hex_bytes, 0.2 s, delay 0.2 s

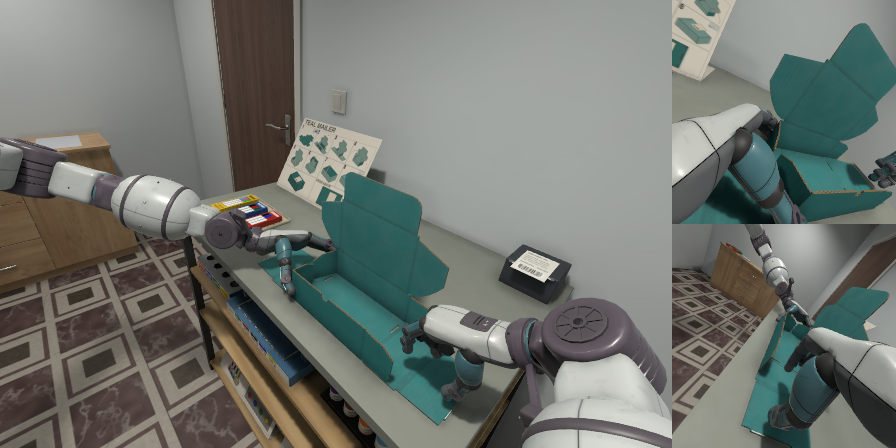R 178 451 341, -12 97 19, -61 -22 76, 44, tips 22 14 153, 21 102 155, 8 54 93. L -18 469 600, 64 44 -63, -72 5 -69, 119, tips 19 23 147, 30 -137 147, 7 -136 152. Base. Camera 509, 3 48 88, 100 -5 0

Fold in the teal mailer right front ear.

800800800800800800A22800800800800800800800800800800800800800800800000800800800800800800800800800800800800
